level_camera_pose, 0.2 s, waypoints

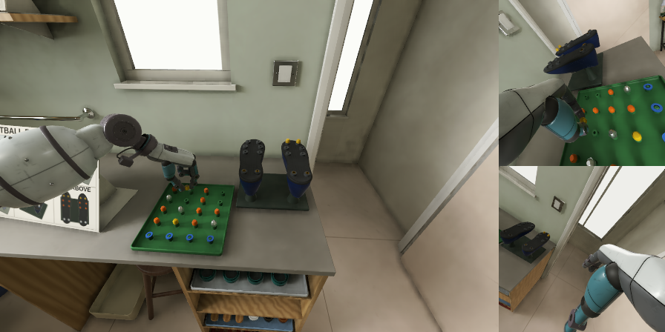R 449 45 202, 0 100 0, 5 0 100, 119, tips 21 -14 152, 30 130 154, 6 130 155. L -212 436 488, 1 100 1, -90 2 -43, 1, tips 21 -44 153, 24 -74 154, 9 -56 78. Base. Head 3 36. Camera 515, 0 59 81, 100 0 0
R612511301500600500505500600119t500500500i500500500m500500500 L447609372501600501410502457001t500500500i500500500m500500500 B500500500 E500500

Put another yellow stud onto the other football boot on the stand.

L454599377501600501410501457000t503486495i502514495
